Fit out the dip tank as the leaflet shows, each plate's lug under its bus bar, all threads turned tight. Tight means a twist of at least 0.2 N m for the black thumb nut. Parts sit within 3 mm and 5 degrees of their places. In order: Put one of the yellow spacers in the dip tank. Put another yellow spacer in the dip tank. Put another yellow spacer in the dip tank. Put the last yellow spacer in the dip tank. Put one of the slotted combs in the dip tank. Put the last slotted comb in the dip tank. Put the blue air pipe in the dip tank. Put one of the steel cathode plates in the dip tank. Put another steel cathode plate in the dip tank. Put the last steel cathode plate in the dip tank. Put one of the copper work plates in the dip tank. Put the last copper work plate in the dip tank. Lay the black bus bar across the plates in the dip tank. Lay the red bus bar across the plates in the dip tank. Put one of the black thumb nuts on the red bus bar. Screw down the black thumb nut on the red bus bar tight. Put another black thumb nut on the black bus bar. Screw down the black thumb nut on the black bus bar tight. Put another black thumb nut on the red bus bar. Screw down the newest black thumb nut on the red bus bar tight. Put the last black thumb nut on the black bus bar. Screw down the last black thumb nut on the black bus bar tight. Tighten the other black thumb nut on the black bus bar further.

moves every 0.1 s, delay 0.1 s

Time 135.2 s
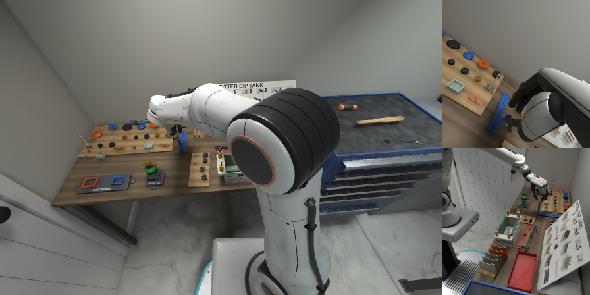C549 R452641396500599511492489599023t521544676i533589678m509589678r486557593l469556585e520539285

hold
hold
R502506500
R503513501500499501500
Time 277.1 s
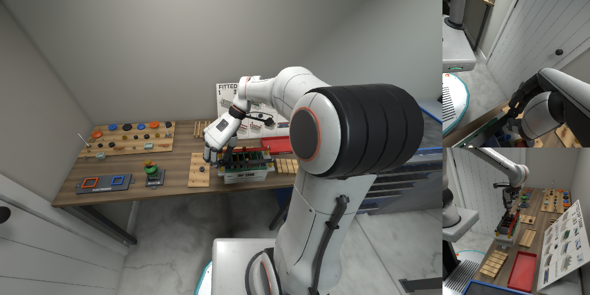C549 R503640355499600498418498442020t520545677i533588678m508586678r485561580l469559572e538536286

Ri500504500m501505500r500498508l501497507
Ri500500501r500499506l501499504
R500499498t501500500i500498500r500500504l501498508
R496498495499500502500r500500503l501499506
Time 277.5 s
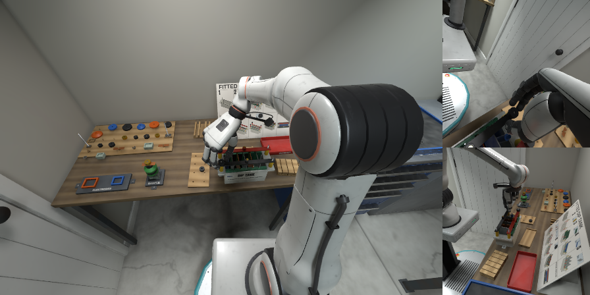C549 R503641355499600498418498442031t520541677i534593678m509593678r486558587l469557578e538536286

R493497491498500504500r500500503
R496497487499500503500r500500503
R499498483r500500503l501500502
R496499482t503508499r500500503
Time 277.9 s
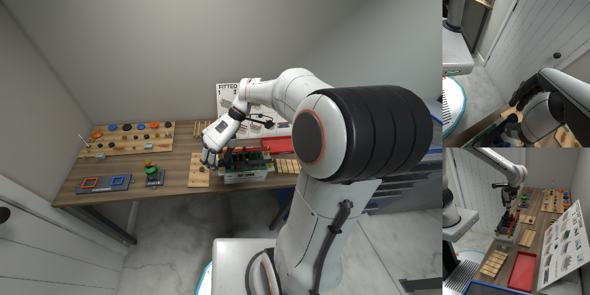C549 R501640351496600497419494442038t519533678i533592678m509592678r486558591l469556584e538536284

R490500483t503512498
R484499490499500501500t501514497
R482499497t497514497
R484499506t495508498
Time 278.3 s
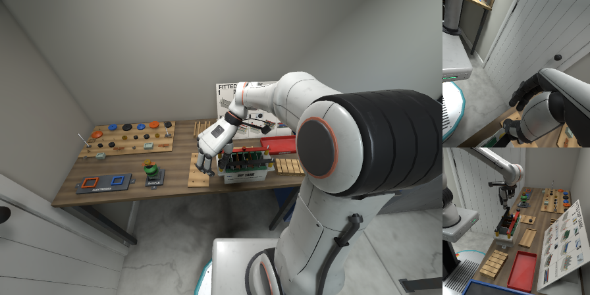C549 R497640346495600496418494443029t527542676i533592678m509592678r486558593l470556585e538535280

R489500512t495504499
R497500514t498499500
R505499514t500495501
R512499512t500493502
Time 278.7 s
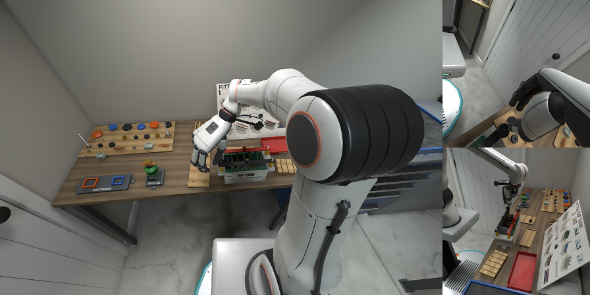C549 R493640351495600496419494442023t521548675i533592678m509592678r486558593l470556585e536536284

R516501508t501490503
R519501501t503487503
R519501493t505487503
R515501486t509489502
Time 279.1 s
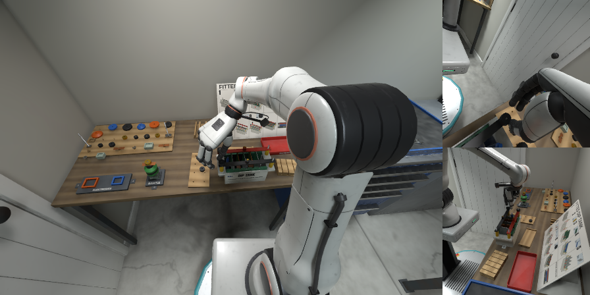C549 R499639354494600496419493442030t513541676i533592678m509592678r486558593l470556585e537537287

R507500481t512497501
R497499481t509503500
R490500483t508508500
R485500490t502509499
